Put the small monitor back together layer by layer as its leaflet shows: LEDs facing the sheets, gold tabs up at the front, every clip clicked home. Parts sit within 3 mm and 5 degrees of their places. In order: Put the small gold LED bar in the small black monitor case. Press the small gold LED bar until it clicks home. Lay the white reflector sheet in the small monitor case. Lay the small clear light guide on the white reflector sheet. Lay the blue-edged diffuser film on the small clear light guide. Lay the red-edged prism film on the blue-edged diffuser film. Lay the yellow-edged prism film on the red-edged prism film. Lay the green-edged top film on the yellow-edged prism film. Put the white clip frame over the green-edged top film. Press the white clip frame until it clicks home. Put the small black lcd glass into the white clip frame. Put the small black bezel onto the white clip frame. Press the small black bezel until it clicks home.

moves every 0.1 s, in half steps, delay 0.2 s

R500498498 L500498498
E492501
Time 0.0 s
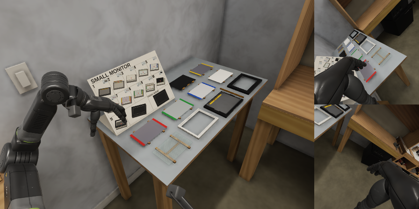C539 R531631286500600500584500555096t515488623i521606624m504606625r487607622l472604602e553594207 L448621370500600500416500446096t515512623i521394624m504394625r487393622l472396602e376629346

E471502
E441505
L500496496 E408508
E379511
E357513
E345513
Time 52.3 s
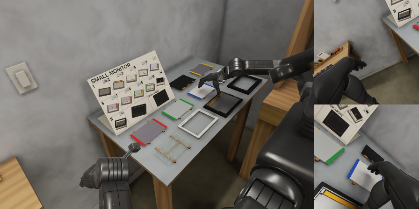C539 R560668484493599507428490569096t515484621i521608623m504608625r488609620l472606601e660623453 L445654333500600500582500443096t515512623i521394624m504394625r487393622l472396602e489613243

Rt500503502i500499500m499500500
Rt500504501i500499500m500499500
Rt500502501i500503499m500501500
hold
R498502499m500501500
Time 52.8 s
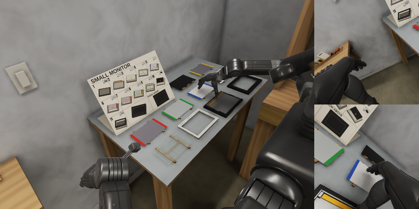C539 R559669485492599507428489569096t515487622i521602625m504607625r488608621l472606601e659623453 L445654333500600500582500443096t515512623i521394624m504394625r487393622l472396602e489613243

R496506498500498500500
R498510499
R500508500
R500508500
R500506500
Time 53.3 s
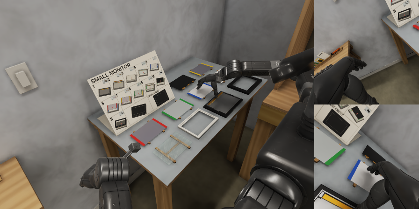C539 R559670485492599507427490568096t515487622i521607624m504607625r488608621l472606601e659623453 L445654333500600500582500443096t515512623i521394624m504394625r487393622l472396602e489613243

R501506498
R503508499
R502510501
R502512501
R502512501
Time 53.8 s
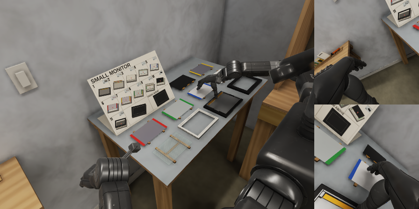C539 R559671485493599507427490568096t514486622i521607624m504607625r488608621l472606601e659624453 L445654333500600500582500443096t515512623i521394624m504394625r487393622l472396602e489613243

R503514499t501501501
R503516499
R503518499t502501501
R504516500
R501500503500500500500
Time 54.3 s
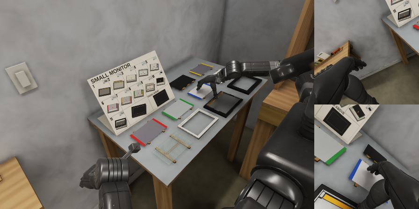C539 R558671484493600507427490568096t513486622i521607624m504607625r488608621l472606601e658624454 L445654333500600500582500443096t515512623i521394624m504394625r487393622l472396602e489613243

R504500502502500501500t503501501
R502500501503500503500t503501501
hold
hold
hold
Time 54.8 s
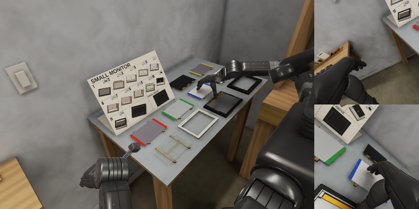C539 R559671485493600507427491568096t515486622i521607624m504607625r488608621l472606601e658624454 L445654333500600500582500443096t515512623i521394624m504394625r487393622l472396602e489613243

R503484499
R503468499
R502468501
R501484498502500501500t499500500
hold
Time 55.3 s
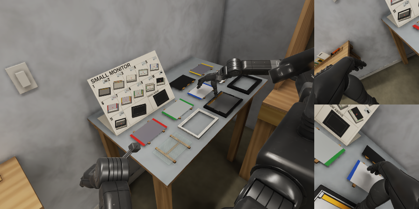C539 R559667484493600507427490568096t517487623i521607624m504607625r488608621l472606601e659623453 L445654333500600500582500443096t515512623i521394624m504394625r487393622l472396602e489613243

R502498501
hold
R510494513
R521486533
R540482560
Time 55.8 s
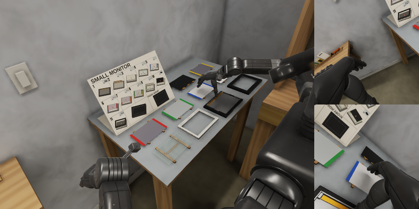C539 R559667485493599507427490568096t516487623i521607624m504607625r488608621l472606601e659623453 L445654333500600500582500443096t515512623i521394624m504394625r487393622l472396602e489613243

R553484581499500502500
R562488595497502501500
R566492601
R564498601
R564500601500500500500e497496501
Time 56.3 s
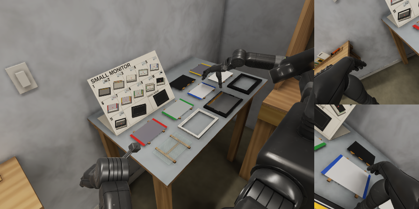C539 R573663508492600506428490568096t516487623i521607624m504607625r488608621l472606601e663622451 L445654333500600500582500443096t515512623i521394624m504394625r487393622l472396602e489613243

R564504601498500499500
R564506601
R561516593
R555522582
R543526564
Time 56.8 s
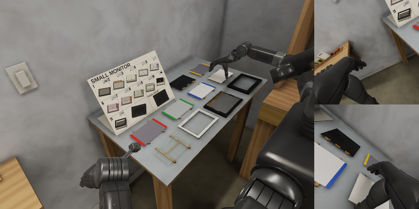C539 R587665530492600504428491569096t516487623i521607624m504607625r488608621l472606601e659623453 L445654333500600500582500443096t515512623i521394624m504394625r487393622l472396602e489613243

R528528542
R515524521
R508512508500502500500
hold
hold
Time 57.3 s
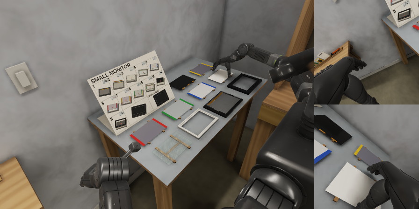C539 R593672540492600504428492569096t516487623i521607624m504607625r488608621l472606601e653626455 L445654333500600500582500443096t515512623i521394624m504394625r487393622l472396602e489613243

hold
hold
hold
R499496497
hold
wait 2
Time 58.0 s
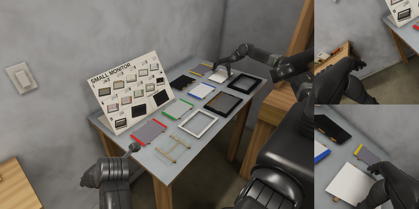C539 R593671540493600504428492569096t516487623i521607624m504607625r488608621l472606601e653626455 L445654333500600500582500443096t515512623i521394624m504394625r487393622l472396602e489613243

R500500500501498498500
R499504502
R499508502
R500508500
R501508498
R501508498
R501508498
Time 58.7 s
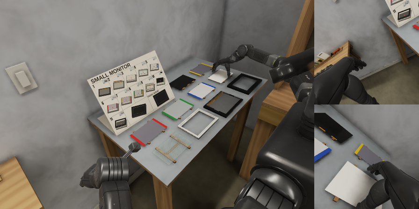C539 R593673540493600505428492568096t516487623i521607624m504607625r488608621l472606601e652626455 L445654333500600500582500443096t515512623i521394624m504394625r487393622l472396602e489613243

R501506498
R501504498
R500502500
hold
R501500498
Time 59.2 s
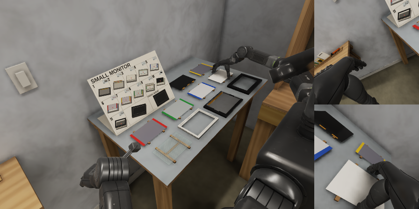C539 R593675540493600505428492568096t516487623i521607624m504607625r488608621l472606601e652627455 L445654333500600500582500443096t515512623i521394624m504394625r487393622l472396602e489613243

R501502498t499500500
hold
hold
R501498498t499499500
hold
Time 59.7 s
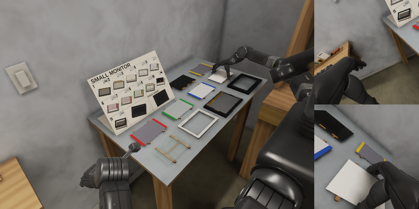C539 R593676540494600505428492569096t515487623i521607624m504607625r488608621l472606601e652627456 L445654333500600500582500443096t515512623i521394624m504394625r487393622l472396602e489613243

hold
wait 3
R502498501500500500500t500505502i500495502m500495501r500496501l500495503
Rt500510502i500489501m500489500r500490501l501491505
Rt500511502i500489501m500488500r500490501l501491505
R499498497t500506501i500498500m500496500r500493500l500496502
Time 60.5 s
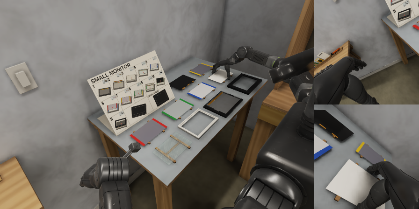C539 R593676541494600504428492569095t515490623i521599625m504600625r488601622l472599605e652627456 L445654333500600500582500443096t515512623i521394624m504394625r487393622l472396602e489613243

Rt500506502i500501501m500502501
Ri500501501
Rt500506501i500497500m500499500r500497500l500498501
hold
hold
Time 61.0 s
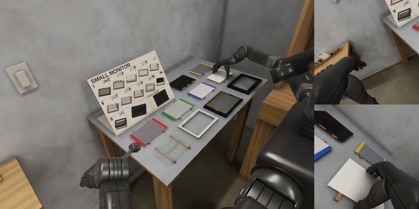C539 R593675540493600505428492568088t515496625i521598626m504601625r488595621l472596607e652627455 L445654333500600500582500443096t515512623i521394624m504394625r487393622l472396602e489613243

R500502500
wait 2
R500500500502500501500
R501500498503500503500
R501498498505500504500
R503494499505500504500
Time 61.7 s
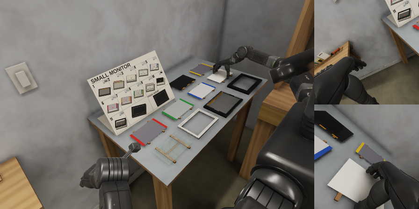C539 R593675540493600505428491568088t515496625i521597625m504600625r488594621l472595607e653627455 L445654333500600500582500443096t515512623i521394624m504394625r487393622l472396602e489613243

R500492500
R500486500
R498478499
R501470498
R501466498
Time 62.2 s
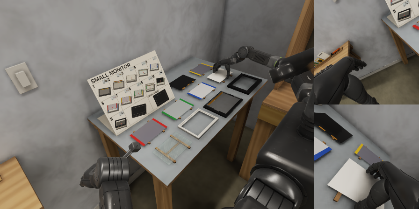C539 R593672541491599507428489568087t515497625i521597625m504601625r488594621l472595607e654627455 L445654333500600500582500443096t515512623i521394624m504394625r487393622l472396602e489613243

R501464498
R501474498
hold
R501496498
hold
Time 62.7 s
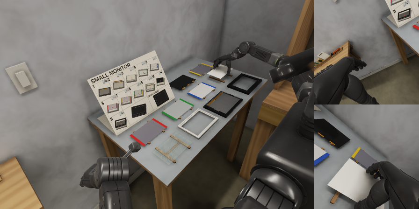C539 R593667540491599507428488568087t515497625i521597625m504601625r488594621l472595607e655625455 L445654333500600500582500443096t515512623i521394624m504394625r487393622l472396602e489613243

hold
R496490472
R493484445
R488480415499500497500
R485482396497500497500
R482486384497500497500
R482490384498500495500
